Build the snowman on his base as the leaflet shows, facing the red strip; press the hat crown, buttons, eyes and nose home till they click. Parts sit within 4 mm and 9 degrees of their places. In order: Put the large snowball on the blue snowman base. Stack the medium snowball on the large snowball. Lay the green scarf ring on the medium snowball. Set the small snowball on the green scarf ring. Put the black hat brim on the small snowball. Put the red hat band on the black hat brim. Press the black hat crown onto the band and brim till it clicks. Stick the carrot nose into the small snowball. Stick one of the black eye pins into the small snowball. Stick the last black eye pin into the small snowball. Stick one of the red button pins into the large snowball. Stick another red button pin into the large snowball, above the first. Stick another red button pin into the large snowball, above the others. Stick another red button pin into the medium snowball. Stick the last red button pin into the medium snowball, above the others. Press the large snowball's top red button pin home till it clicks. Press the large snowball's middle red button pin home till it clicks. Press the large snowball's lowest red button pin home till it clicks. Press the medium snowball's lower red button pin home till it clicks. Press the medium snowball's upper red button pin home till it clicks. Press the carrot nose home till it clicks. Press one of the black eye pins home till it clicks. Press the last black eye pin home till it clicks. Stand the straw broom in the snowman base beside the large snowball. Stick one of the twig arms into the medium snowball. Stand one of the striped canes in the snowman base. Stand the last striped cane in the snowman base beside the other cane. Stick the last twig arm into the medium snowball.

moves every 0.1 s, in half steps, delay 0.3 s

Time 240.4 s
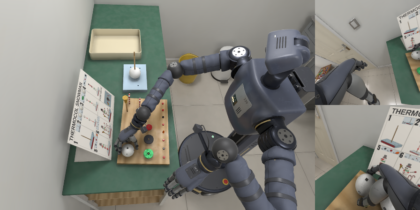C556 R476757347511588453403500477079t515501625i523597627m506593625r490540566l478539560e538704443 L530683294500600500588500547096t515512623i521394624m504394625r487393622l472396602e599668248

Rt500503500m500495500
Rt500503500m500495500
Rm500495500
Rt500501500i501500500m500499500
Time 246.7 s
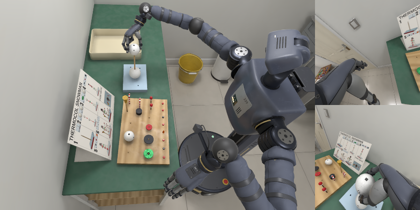C556 R478704481517588455407499464063t515509624i523590628m506584625r490543556l478541551e569678507 L530683294500600500588500547096t515512623i521394624m504394625r487393622l472396602e599668248

R500508500
hold
hold
R500518500
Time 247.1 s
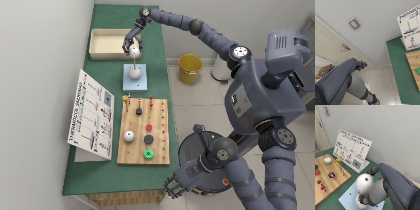C556 R478709481517588455407499464063t515509624i523590628m506584625r490543556l478541551e570680508 L530683294500600500588500547096t515512623i521394624m504394625r487393622l472396602e599668248

R500536500
R500550500i499503499l500501500
R500556500
R500560500
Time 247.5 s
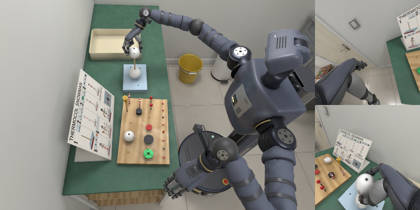C556 R478710481517588455407499464063t515509624i523590628m506584625r490543556l478541551e570681508 L530683294500600500588500547096t515512623i521394624m504394625r487393622l472396602e599668248

R500560500
R500560500
R502558499
R500546500e497510497
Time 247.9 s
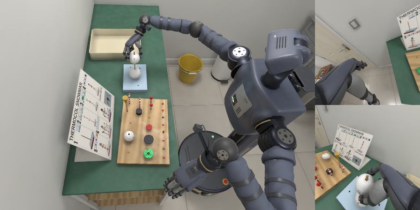C556 R478722481517588455407499464063t515509624i522590628m506584625r490543556l478542551e571685508 L530683294500600500588500547096t515512623i521394624m504394625r487393622l472396602e599668248

R500532500
R500518500
R501514497
R500508500
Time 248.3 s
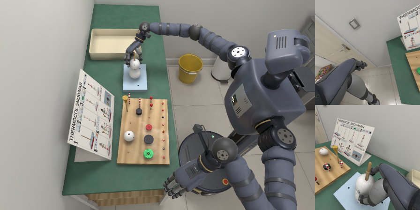C556 R479734481517588455407499464063t515509624i522590628m506584625r490543556l478542551e571688507 L530683294500600500588500547096t515512623i521394624m504394625r487393622l472396602e599668248

R500504500
hold
hold
Rt499506500i500502500m500495500
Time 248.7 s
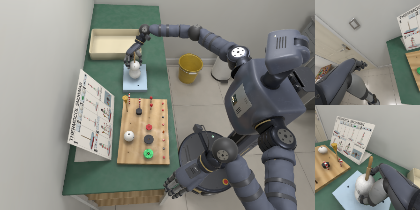C556 R478737481517588455407499464063t515509624i522590628m506584625r490543556l478542551e570689507 L530683294500600500588500547096t515512623i521394624m504394625r487393622l472396602e599668248

Rt501500500i500501500m500499500
Rt500498500i500502500m500501500
Rt500497500m500502500
Rt500497500m500504500
Rt500490500i500505499m500511500r500499502l500499501
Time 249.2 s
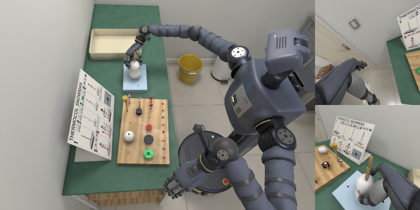C556 R478737481517588455407499464064t515509624i522591628m506584626r490543556l478542551e570689507 L530683294500600500588500547096t515512623i521394624m504394625r487393622l472396602e599668248

Rt500490500i501510498m500511500r500496503l501497503
Ri501511497r500499505l501498506
Ri501509498r500499504l501498505
Ri501504499r500501505l500500502
Ri501501500l500500502
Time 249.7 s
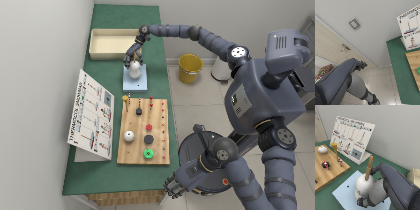C556 R478737481517588455407499464082t515499625i522595627m506595626r490541557l478541552e570689507 L530683294500600500588500547096t515512623i521394624m504394625r487393622l472396602e599668248

Ri501497500r500501503
Ri500498500r500500502
Ri500497500l500500502
Ri500498500r500499501
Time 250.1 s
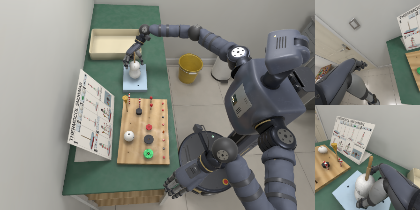C556 R478737481517588455407499464089t515496624i523602626m506598626r490541563l478539557e570689507 L530683294500600500588500547096t515512623i521394624m504394625r487393622l472396602e599668248

R498490505r500499501l501500501
R494472513
R492448518t500505500i500497500m500496500
R491428521
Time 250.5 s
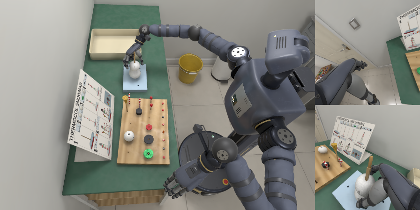C556 R478737481517588455407499464087t515496624i524597626m506598626r490541565l478539559e570689507 L530683294500600500588500547096t515512623i521394624m504394625r487393622l472396602e599668248

R495414504t500505500i500497500m500496500
R499406475t500504500i500497500m500496500
R506412444501500502500e506468510
R512428418503500501500i500497500e513472512
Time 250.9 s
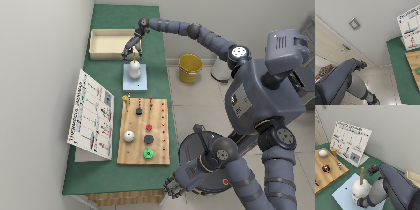C556 R477725485517588455407499464079t515500625i524594626m506594626r490540566l479539559e569686506 L530683294500600500588500547096t515512623i521394624m504394625r487393622l472396602e599668248

R517448403t500504500i500499500m500498500
R519464396502502499500t499500500m500499500
R519476391t500503500m500498500
R520486389501502502500t500498500i500499500m500500499
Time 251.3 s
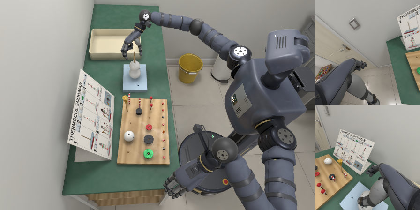C556 R478708472516588456407499464073t515503625i524591626m506591626r490540566l479539559e570680508 L530684294500600500588500547096t515512623i521394624m504394625r487393622l472396602e599668248

R520492389
R522496388503500501500m500501500e480496487
R523500390503502501500e474492483
R523504390503502501500
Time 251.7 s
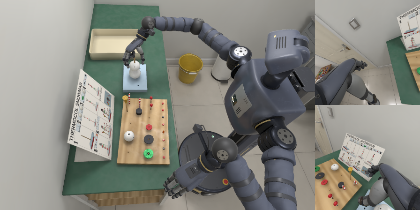C556 R482704448515589457406499465070t515505625i524591626m506589625r490540566l479539559e570679508 L530683294500600500588500547096t515512623i521394624m504394625r487393622l472396602e599668248

R523510390502502499500
R521512390503502501500
R521516390503502501500
R521520390503502501500e451500453
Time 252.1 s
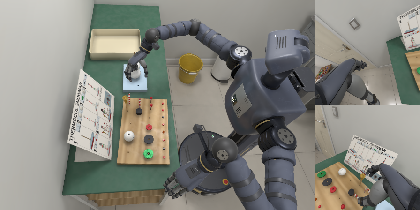C556 R487704425514590459406499466072t515503625i524590626m506590625r490540566l479539559e565678504 L530684294500600500588500547096t515512623i521394624m504394625r487393622l472396602e599668248

R522524392
R522528394503502501500
R522534394
R522538394503502501500
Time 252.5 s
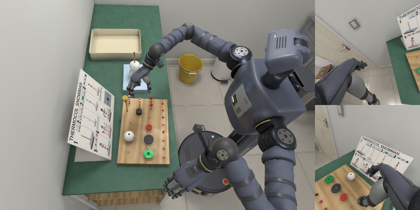C556 R491708401513591461405499468072t515503625i524590626m506590625r490540566l479539559e555679496 L530684294500600500588500547096t515512623i521394624m504394625r487393622l472396602e599668248

R521542397503502501500e457518425
R521546401503502501500e461516425
R520552404
R521560408503502501500
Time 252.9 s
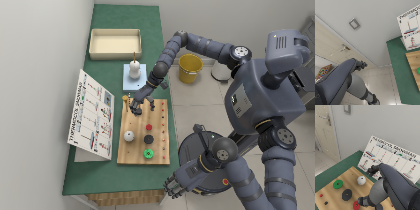C556 R496715379512592462405500469072t515503625i524590626m506590625r490540566l479539559e544682482 L530683294500600500588500547096t515512623i521394624m504394625r487393622l472396602e599668248

R519566413
R518576420
R514584432501502502500e496544437
R512592448
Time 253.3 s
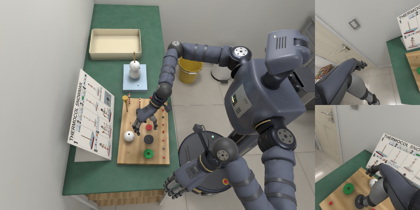C556 R500727358511593464405500470072t515503625i524590626m506590625r490540566l479539559e537687465 L530683294500600500588500547096t515512623i521394624m504394625r487393622l472396602e599668248

R508584467
R505566485
R500540496
R500518500
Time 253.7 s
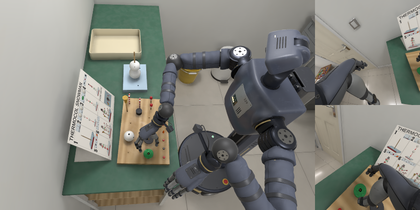C556 R503745345511593465404500470072t515503625i524590626m506590625r490540566l479539559e536697451 L530684294500600500588500547096t515512623i521394624m504394625r487393622l472396602e599668248

hold
hold
hold
hold
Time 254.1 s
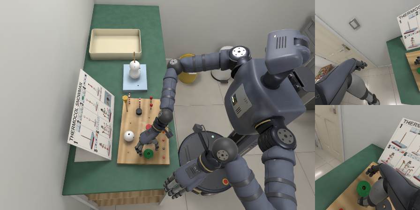C556 R503753344510593464404499471072t515503625i524590626m506590625r490540566l479539559e538703448 L530683294500600500588500547096t515512623i521394624m504394625r487393622l472396602e599668248

R501514502
R501530502499500498500
R503534501
R500528500e502508495
R500522500
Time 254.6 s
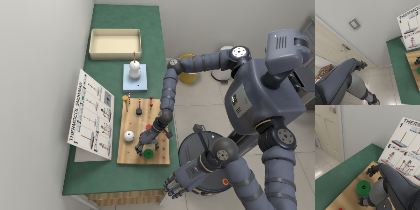C556 R503755344511593464404500471072t515503625i524590626m506590625r490540566l479539559e538704448 L530683294500600500588500547096t515512623i521394624m504394625r487393622l472396602e599668248

R500516500
R500510500
hold
hold
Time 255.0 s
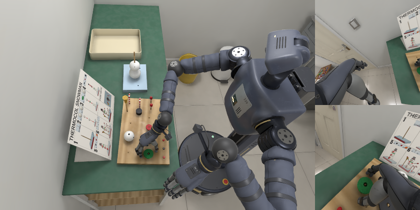C556 R503761344511593464404500471072t515503625i524590626m506590625r490540566l479539559e539706448 L530684294500600500588500547096t515512623i521394624m504394625r487393622l472396602e599668248

Rt500504500i500498500m500496500
Ri500497500m500495500
Rt500504500
Rt500504500i500497500m500495500
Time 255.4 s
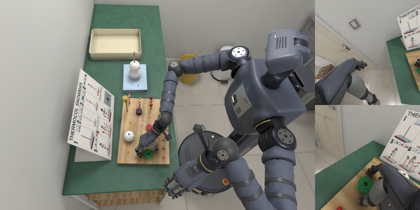C556 R503761344511593464404500471072t515503625i524590626m506590625r490540566l479539559e539707447 L530683294500600500588500547096t515512623i521394624m504394625r487393622l472396602e599668248

Rt500504500i500497500m500495500
Rt500504500i500497500m500495500
Rt500504500i500497500m500495500
Rt500504500i500497500m500495500
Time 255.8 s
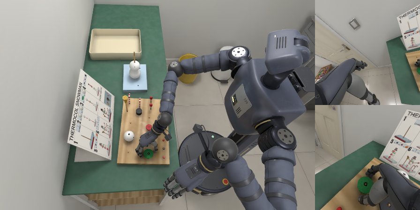C556 R503761344511593464404500471062t515509625i523586626m507585625r490540566l479539559e539707447 L530683294500600500588500547096t515512623i521394624m504394625r487393622l472396602e599668248

Rt500504500i500496500m500495500
Rt500504500i500496500m500495500
Rt500499500i500496500m499500500
Ri500495500
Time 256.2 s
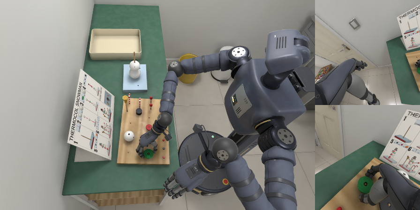C556 R503761344511593464404500471053t515513625i523583626m507580625r490540566l479539559e539707447 L530683294500600500588500547096t515512623i521394624m504394625r487393622l472396602e599668248

Ri500495500
Ri500498500
Rt500506500m500498500
Rt500511499i500497499m500496499r500500498l500500498
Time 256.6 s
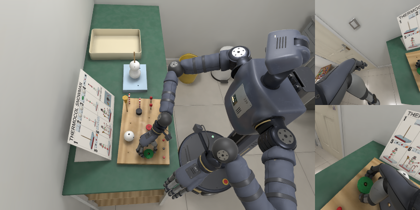C556 R503761344511593464404500471052t515512625i523578626m506579625r490540566l479539559e539707447 L530683294500600500588500547096t515512623i521394624m504394625r487393622l472396602e599668248

Rt501513499i500495499m500494499r500500497
Ri499493499r500500497l501500497
Rt501511498i499492499m500493499r500500497
Rr500500497l501500498
